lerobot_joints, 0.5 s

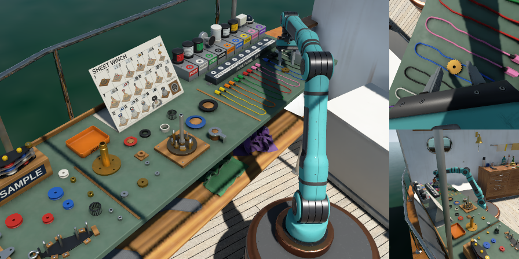R joints 34 25 75 1 102 3, 691 -423 49, -30 22 -93, 60 80 0, 56. Base. Camera -586 1054 1168, 63 -44 -64, -57 -82 0
{"j1.pos": 34.2, "j2.pos": 24.8, "j3.pos": 75.1, "j4.pos": 0.9, "j5.pos": 101.8, "j6.pos": 2.5, "grip.pos": 50, "forward.pos": 0.0, "left.pos": 0.0, "turn_left.pos": 0.0}

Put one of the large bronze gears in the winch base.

{"j1.pos": 34.1, "j2.pos": 24.7, "j3.pos": 78.1, "j4.pos": 0.2, "j5.pos": 99.0, "j6.pos": 0.7, "grip.pos": 50, "forward.pos": 0.0, "left.pos": 0.0, "turn_left.pos": 0.0}
